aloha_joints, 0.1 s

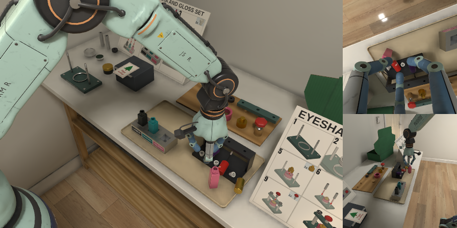R joints 20 32 97 5 44 -70, 478 -171 120, 0 2 -100, 67 74 1, 35, tips 0 -26 146, 22 13 146, -22 13 147. Torso joints 284. Base. Camera 50 -519 766, 48 55 -68, 76 -65 0
[0.341, 0.566, 1.697, 0.081, 0.770, -1.228, 0.25, 0.000, -0.026, 0.146, 0.022, 0.013, 0.146, -0.022, 0.013, 0.147, 0.284, 0.000, 0.000, 0.000]

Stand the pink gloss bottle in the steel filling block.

[0.390, 0.590, 1.651, 0.069, 0.787, -1.377, 0.25, 0.000, -0.025, 0.146, 0.022, 0.012, 0.146, -0.022, 0.013, 0.147, 0.284, 0.000, 0.000, 0.000]
